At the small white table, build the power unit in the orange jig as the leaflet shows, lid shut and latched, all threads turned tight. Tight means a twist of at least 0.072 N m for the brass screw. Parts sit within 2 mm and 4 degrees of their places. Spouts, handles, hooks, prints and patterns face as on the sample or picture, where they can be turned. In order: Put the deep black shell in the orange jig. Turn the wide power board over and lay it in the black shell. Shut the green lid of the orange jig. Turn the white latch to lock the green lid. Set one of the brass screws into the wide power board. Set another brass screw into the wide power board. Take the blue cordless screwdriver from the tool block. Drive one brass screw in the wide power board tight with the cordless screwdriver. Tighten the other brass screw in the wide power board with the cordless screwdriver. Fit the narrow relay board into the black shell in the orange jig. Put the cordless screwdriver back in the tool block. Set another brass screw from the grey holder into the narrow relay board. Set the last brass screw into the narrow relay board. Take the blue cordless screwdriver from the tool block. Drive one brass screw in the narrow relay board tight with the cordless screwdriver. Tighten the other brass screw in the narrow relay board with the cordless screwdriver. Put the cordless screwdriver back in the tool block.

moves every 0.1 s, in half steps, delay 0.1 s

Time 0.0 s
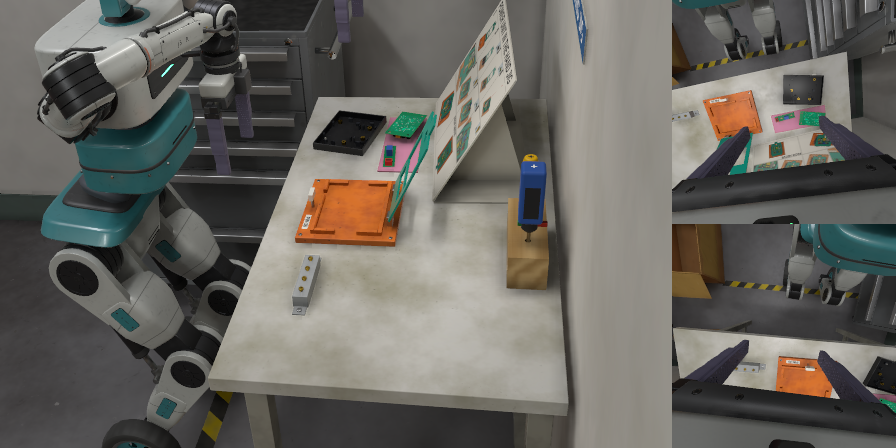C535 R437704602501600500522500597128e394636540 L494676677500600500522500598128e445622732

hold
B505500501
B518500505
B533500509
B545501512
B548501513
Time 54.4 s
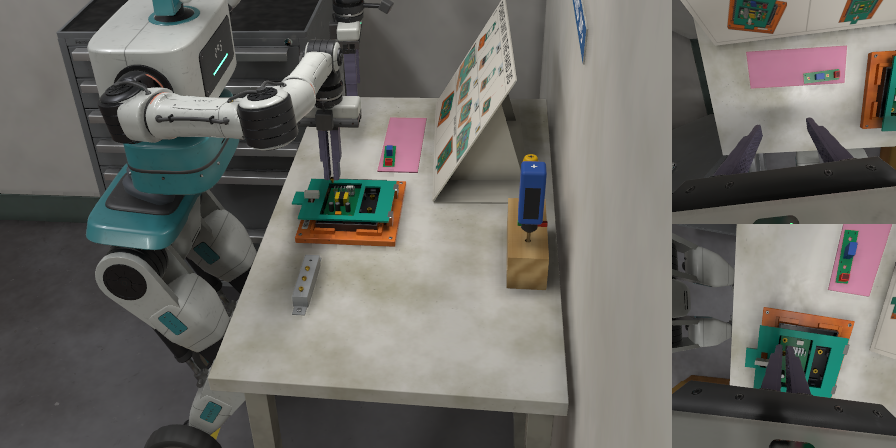C535 R480737629500600500599500484008e460664557 L493724701500600500492500400082e460644767

hold
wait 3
R503508508
R503514514
R503518516
R503518516
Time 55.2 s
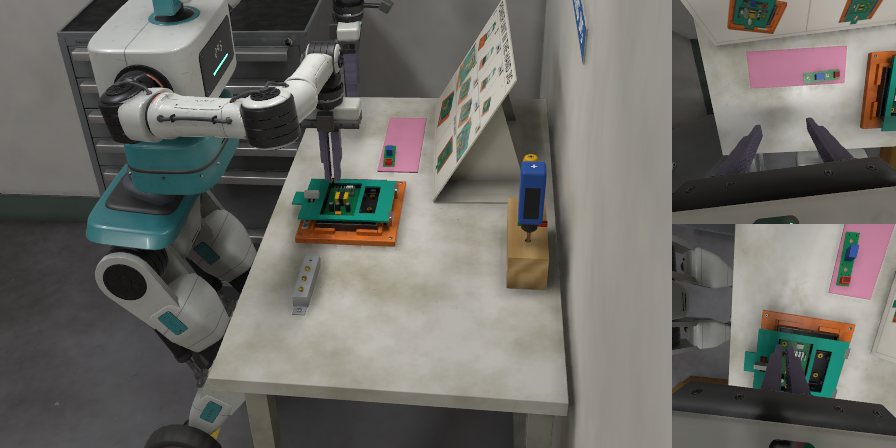C535 R480740631500600500599500484008e461665559 L493724701500600500492500400082e460644767

R503516510
R500514504
R500514500
R500512500
hold
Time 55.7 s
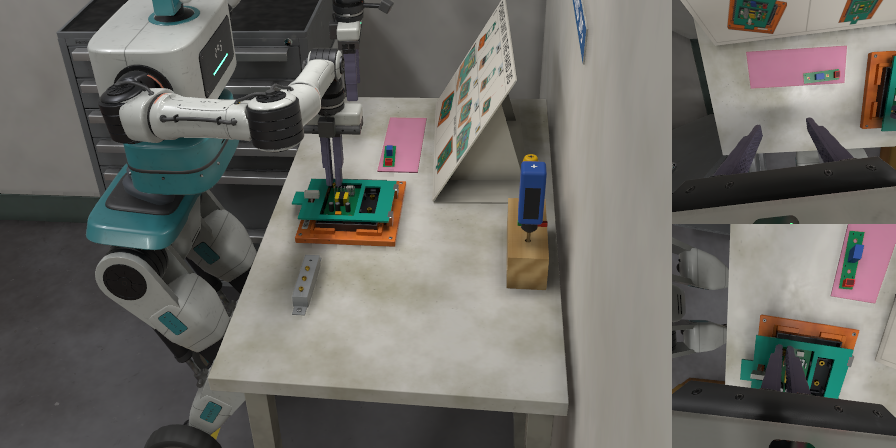C535 R481743633500600500599500484008e462667560 L493724701500600500492500400082e460644767

hold
hold
hold
hold
R500500500500500500507
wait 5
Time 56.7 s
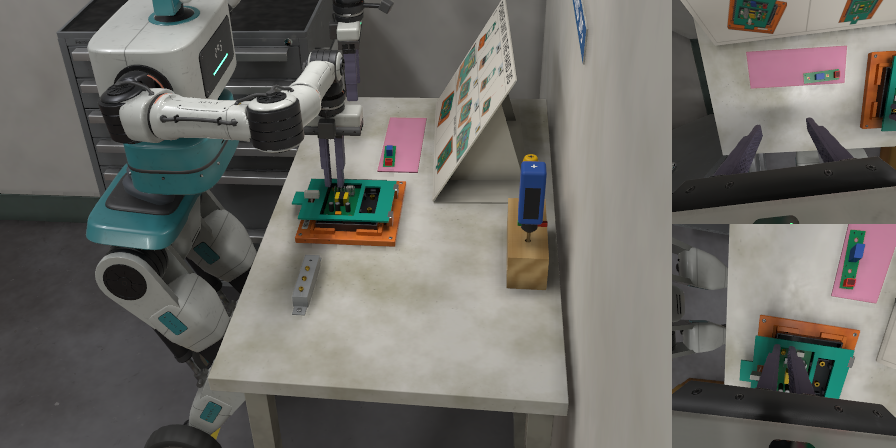C535 R481744633500600500599500484015e462667560 L493724701500600500492500400082e460644767

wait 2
R500484498
R497470492
R491470462
R487478429
R482486403
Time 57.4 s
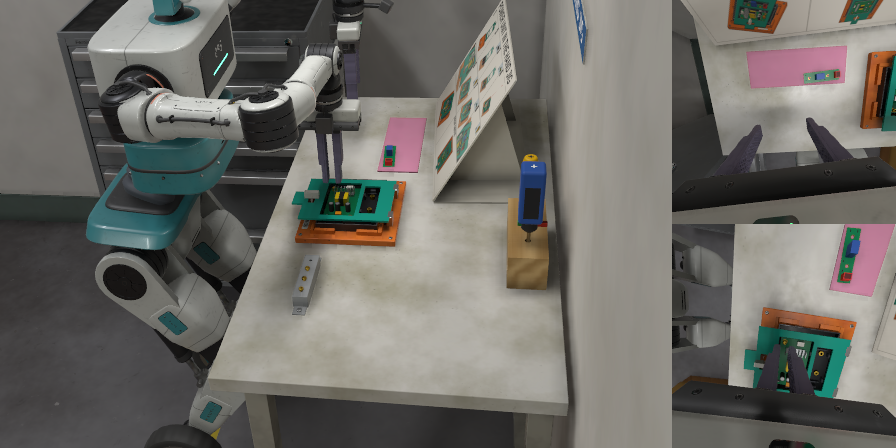C535 R479738624500600500599500484015e457665552 L493724701500600500492500400082e460644767

R477492389
R476492383e412500412
R476492381e405500420
R476492381
R476492381
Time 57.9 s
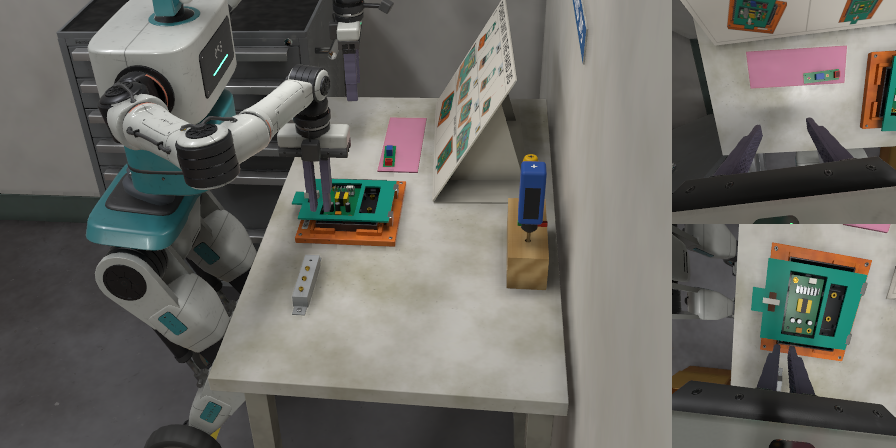C535 R474736596500600501599500484015e438665532 L493724701500600500492500400082e460645767

R478492385
R479494389
R482496403
R485498425
R491506454
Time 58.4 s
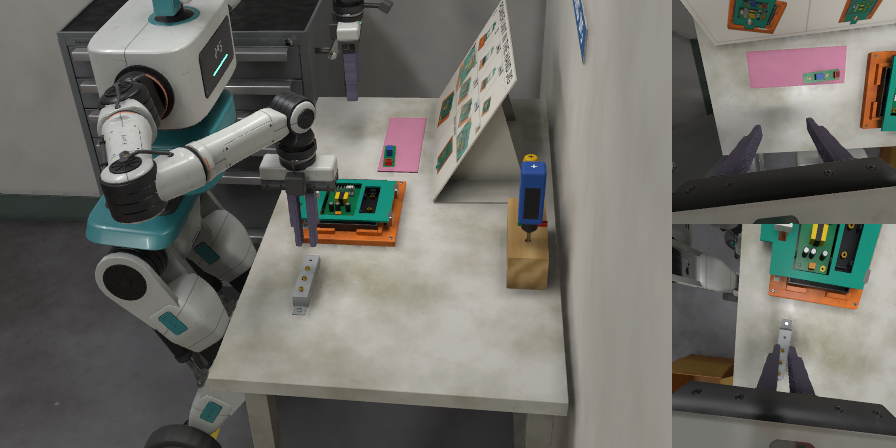C535 R468734565500600501599500484015e408671519 L493724701500600500492500400082e460645767

R497514478
R499512492
hold
hold
hold
hold
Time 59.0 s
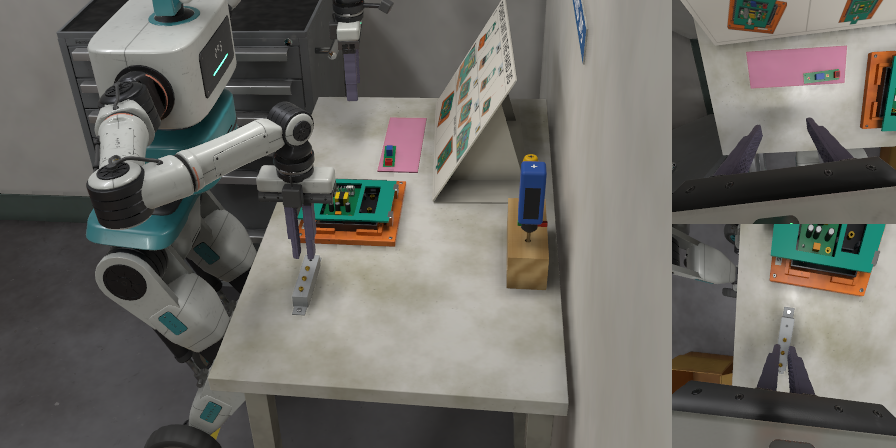C535 R468736562500600500599500484015e406671518 L493724701500600500492500400082e460644767

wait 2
R500514504
R503528508
R503534508
R500532506
R500526504
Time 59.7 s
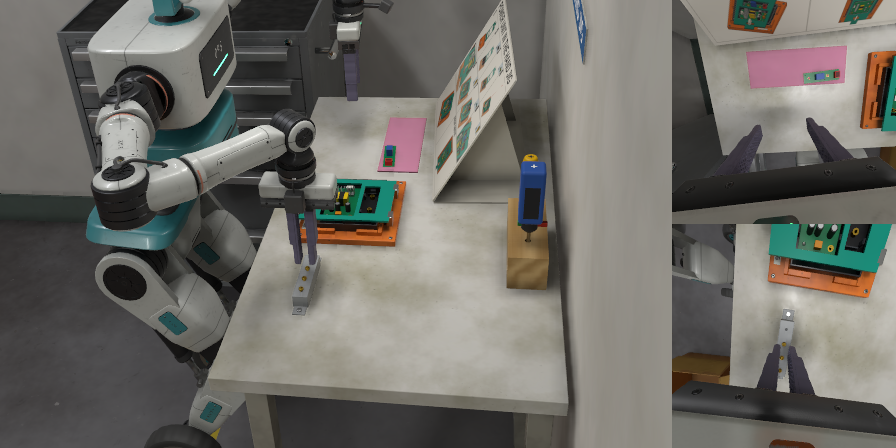C535 R468741563499600500599500484015e407673519 L493724701500600500492500400082e460644767

R500518502e500500500
R500510500e496494498
hold
hold
R500500500500502500497
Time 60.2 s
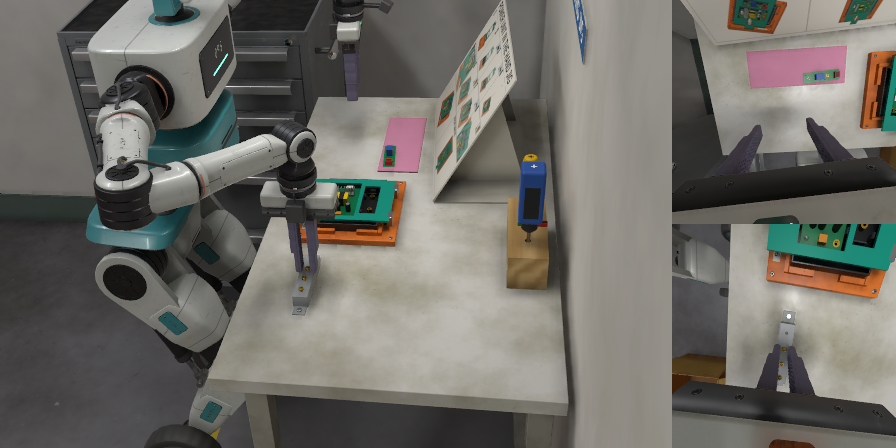C535 R468745563500600500599500484015e408673519 L493724701500600500492500400082e460644767

hold
hold
hold
hold
R500500500500500500497
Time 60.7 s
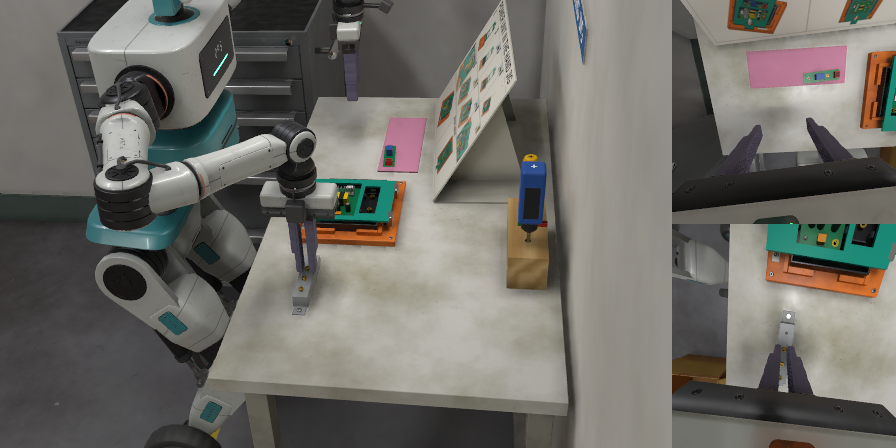C535 R468745563500600500599500483012e408673519 L493724701500600500492500400082e460644767

hold
R500500500500500500497
hold
hold
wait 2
R500492500
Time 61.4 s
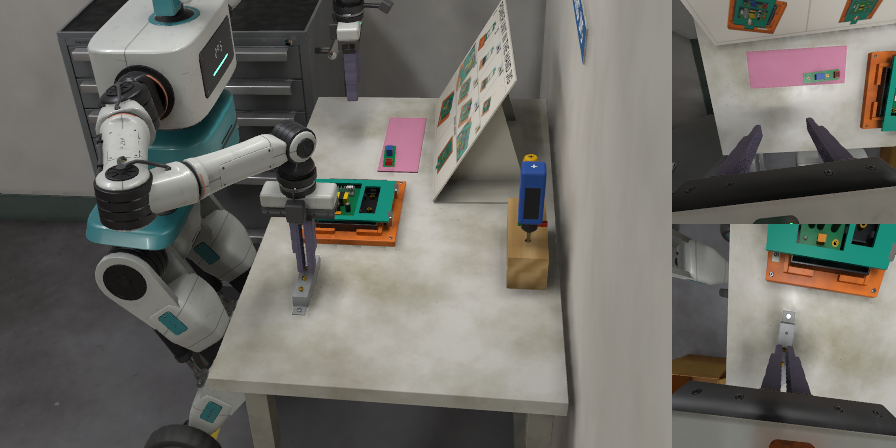C535 R468745563500600500599500483008e408673519 L493724701500600500492500400082e460644767

R500480500
R502466502
R507456512
R521454541
R535458572
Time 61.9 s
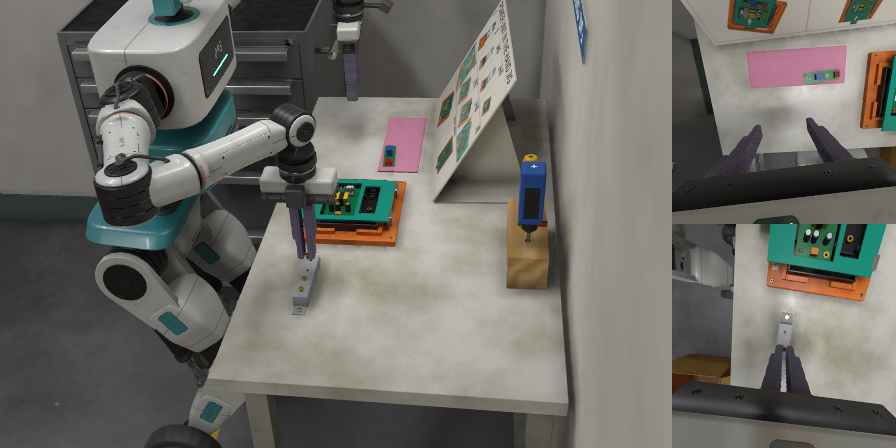C535 R470736567500600500599500483008e412670520 L493724701500600500492500400082e460644767

R546466591
R551476599e601468545
R551494601
R549510599
R542520583
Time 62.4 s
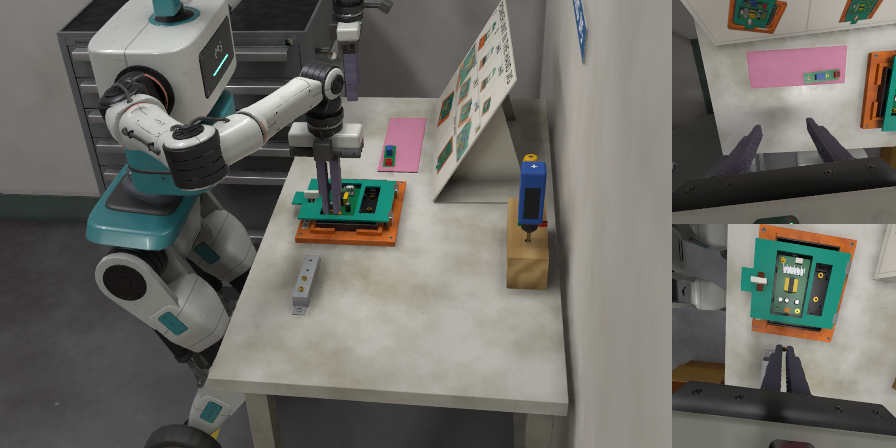C535 R483732594499600499599501483008e439664534 L493724701500600500492500400082e460644767

R534522564
R521522539
R507520516
R502514502
hold
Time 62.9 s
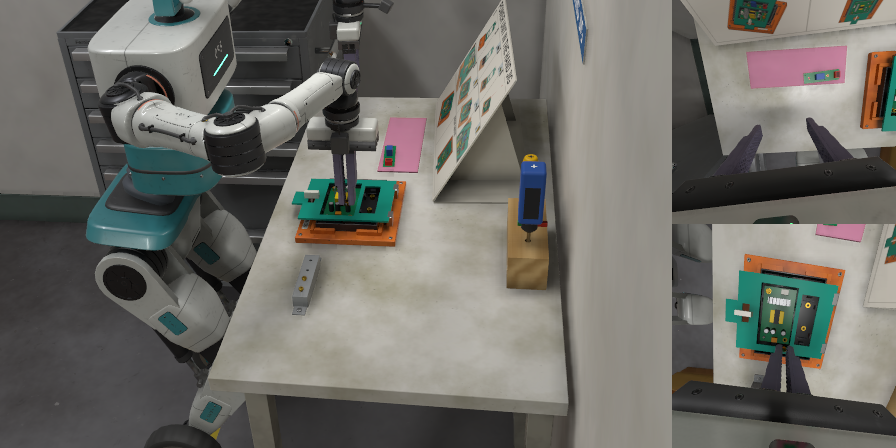C535 R488737604500600500599500483008e448666541 L493724701500600500492500400082e460645767

R500500500
hold
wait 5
R500512504
R501522508
R503524508
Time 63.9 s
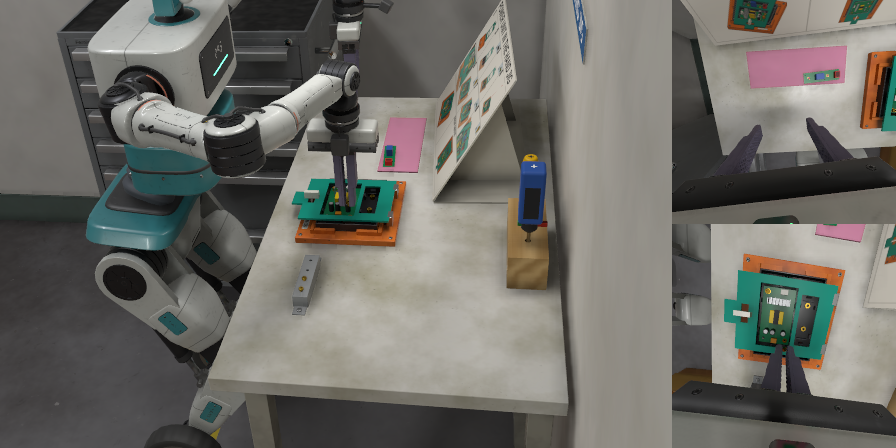C535 R488738604500600500599500483008e448666541 L493724701500600500492500400082e460645767

R502522506
R500518504
R500514500
hold
R500502500
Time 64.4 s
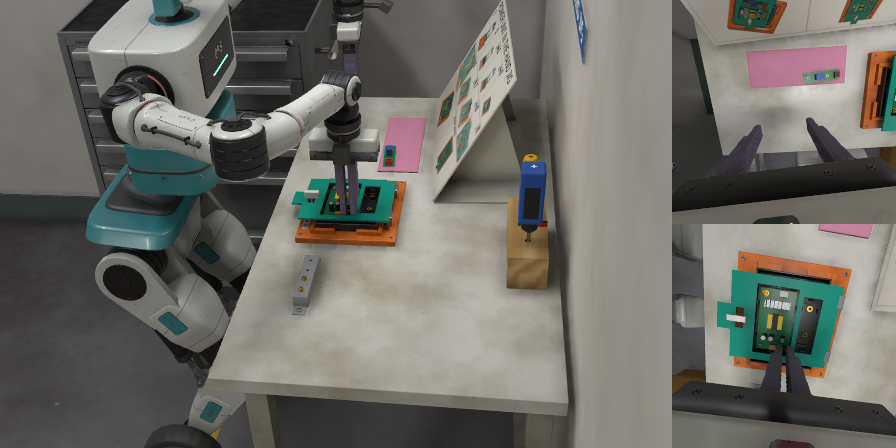C535 R488744605500600500599500483008e449669542 L493724701500600500492500400082e460645767

hold
hold
hold
R500500500500498500507
hold
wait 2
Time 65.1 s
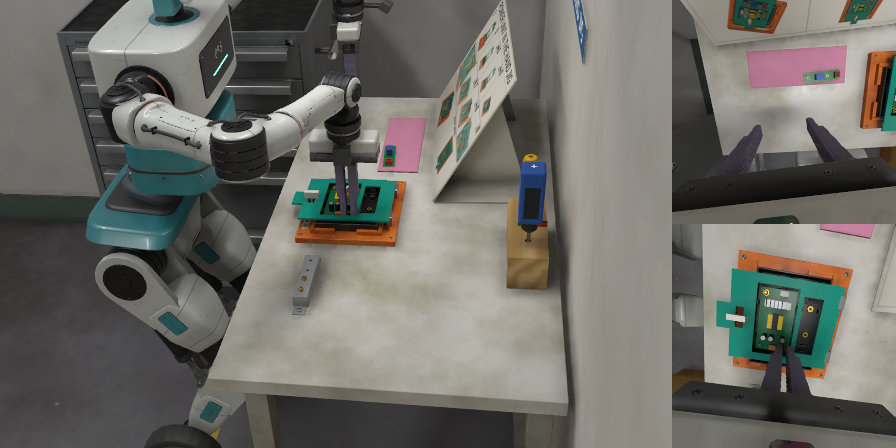C535 R488744606500600500599500484015e449669542 L493724701500600500492500400082e460645767

hold
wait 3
R500484500
R500470500
R500466500
R500470500e496480498
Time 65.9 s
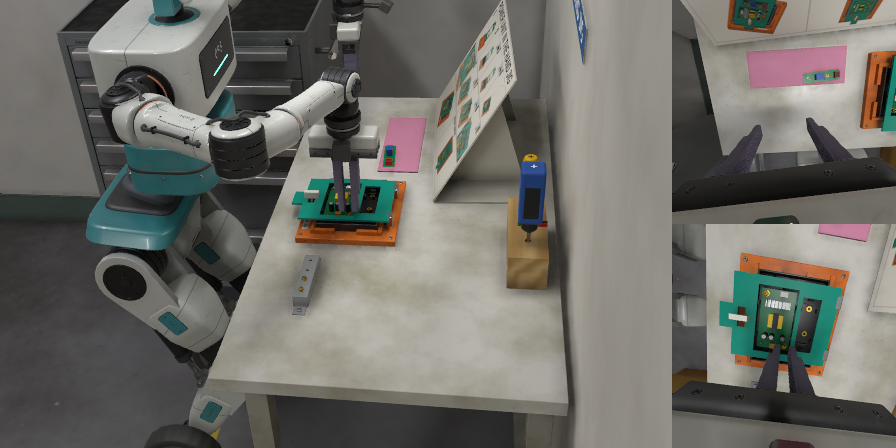C535 R488740606500600500599500484015e449667541 L493724701500600500492500400082e460645767

R500482500
hold
R500500500
hold
R502498498500500498540
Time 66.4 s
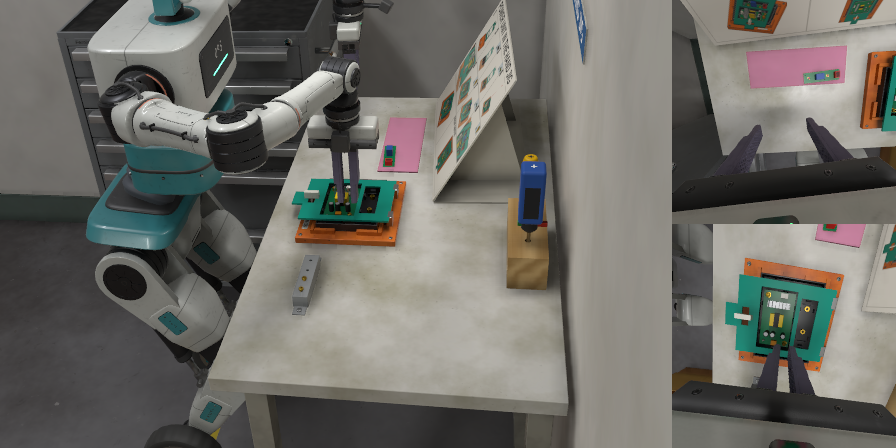C535 R488736606500600500599500484015e449665542 L493724701500600500492500400082e460644767

R515492489496492496540
R531484478492480495540
R556470464485466491540
R579458451481452485540
R594450442477442482540
